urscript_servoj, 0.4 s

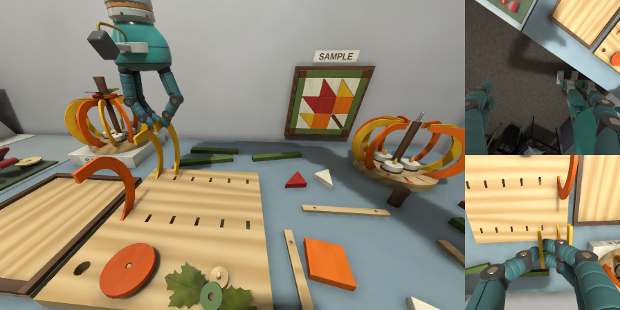R joints 97 34 -71 77 88 -92 3, 526 -37 150, 5 -3 -100, 49 87 0, 0, tips 0 -10 145, 12 6 146, -12 7 146. L joints 107 110 -71 124 -61 101 -49, 299 371 317, 0 0 -100, 0 -100 0, 126, tips 0 75 145, 12 -74 147, -12 -74 147. Torso joints 476. Base. Head -25 29. Camera 190 -39 235, 79 -37 -48, -43 -90 0
servoj([1.6843, 0.5866, -1.2457, 1.3499, 1.5289, -1.6008, 0.0544]) # right
rq_move(255) # right
set_thumb([0.000, -0.010, 0.145]) # right
set_index([0.012, 0.006, 0.146]) # right
set_middle([-0.012, 0.007, 0.146]) # right
servoj([1.8671, 1.9213, -1.2325, 2.1609, -1.0650, 1.7666, -0.8555]) # left
rq_move(0) # left
set_thumb([0.000, 0.075, 0.145]) # left
set_index([0.012, -0.074, 0.147]) # left
set_middle([-0.012, -0.074, 0.147]) # left
set_torso([0.476])
set_base([0.000, 0.000, 0.0000])
set_head([-0.4408, 0.4989])

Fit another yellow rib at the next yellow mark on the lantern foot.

servoj([1.6936, 0.6338, -1.2243, 1.3995, 1.5496, -1.6309, 0.1580]) # right
set_thumb([0.000, 0.004, 0.138]) # right
set_index([0.012, -0.007, 0.140]) # right
set_middle([-0.012, -0.004, 0.141]) # right
servoj([1.8679, 1.9209, -1.2316, 2.1626, -1.0641, 1.7671, -0.8531]) # left
